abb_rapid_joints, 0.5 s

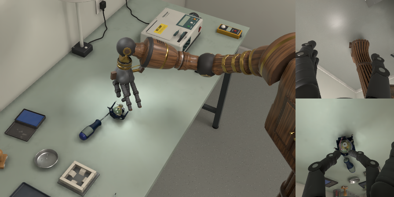R joints 29 46 76 -129 103 63, 573 -543 102, 13 14 -98, -33 94 9, 18, tips 0 -19 145, 23 102 129, 0 17 146, -23 102 129. L joints -9 142 120 -45 59 -69, 436 370 327, 0 0 -100, 0 -100 0, 126, tips 0 76 145, 23 -74 147, 0 -74 147, -23 -74 147. Torso joints 791. Camera 821 563 1214, -22 -67 -70, -96 28 3
T_ROB_R: MoveAbsJ [29.4,45.8,75.8,-129.0,102.8,63.1], vmax, fine, tool0;
T_ROB_R: g_MoveTo 17.9;
T_ROB_R: Set_thumb [0.0,-18.7,145.1];
T_ROB_R: Set_index [23.0,102.0,129.3];
T_ROB_R: Set_middle [0.0,17.0,146.2];
T_ROB_R: Set_ring [-23.0,102.0,129.3];
T_ROB_L: MoveAbsJ [-8.5,141.9,119.8,-45.3,58.9,-69.1], vmax, fine, tool0;
T_ROB_L: g_MoveTo 126.1;
T_ROB_L: Set_thumb [0.0,75.8,144.9];
T_ROB_L: Set_index [23.0,-74.1,146.5];
T_ROB_L: Set_middle [0.0,-74.1,146.5];
T_ROB_L: Set_ring [-23.0,-74.1,146.5];
Set_torso [791.3];

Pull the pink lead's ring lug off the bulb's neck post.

T_ROB_R: MoveAbsJ [29.5,45.8,75.8,-129.0,102.9,63.0], vmax, fine, tool0;
T_ROB_R: g_MoveTo 18.5;
T_ROB_R: Set_thumb [0.0,-19.4,144.9];
T_ROB_R: Set_index [23.0,102.3,129.0];
T_ROB_R: Set_middle [0.0,17.5,146.4];
T_ROB_R: Set_ring [-23.0,102.3,129.0];
T_ROB_L: MoveAbsJ [-8.2,141.6,119.9,-45.7,59.2,-68.7], vmax, fine, tool0;
